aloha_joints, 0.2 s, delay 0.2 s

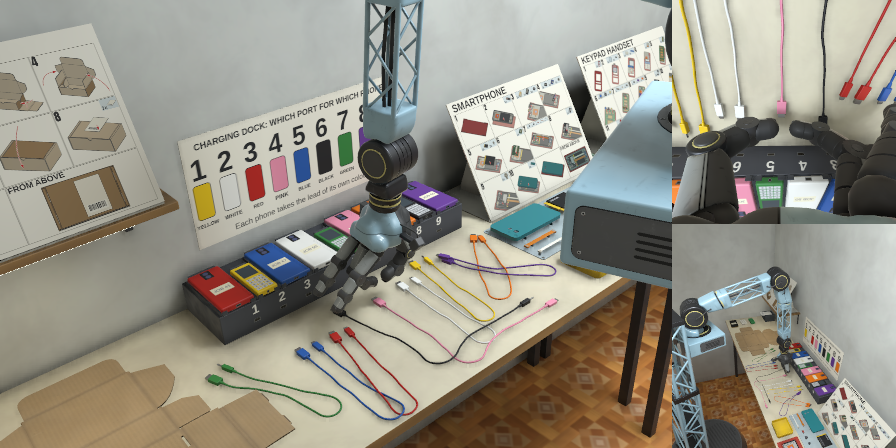R joints 18 67 2 109 -10 -2 -77, 625 -151 59, 12 1 -99, 34 94 5, 12, tips 0 -19 158, 30 125 157, 0 17 160, -30 124 157. Torso joints 793. Base. Camera 17 808 822, 52 -71 -48, -83 -55 -8
[0.318, 1.166, 0.042, 1.898, -0.171, -0.030, -1.351, 0.08, 0.000, -0.019, 0.158, 0.030, 0.125, 0.157, 0.000, 0.017, 0.160, -0.030, 0.124, 0.157, 0.793, 0.000, 0.000, 0.000]

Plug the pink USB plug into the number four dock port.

[0.312, 1.194, 0.036, 1.901, -0.172, -0.062, -1.347, 0.08, 0.000, -0.019, 0.158, 0.030, 0.125, 0.157, 0.000, 0.017, 0.160, -0.030, 0.125, 0.157, 0.793, 0.000, 0.000, 0.000]
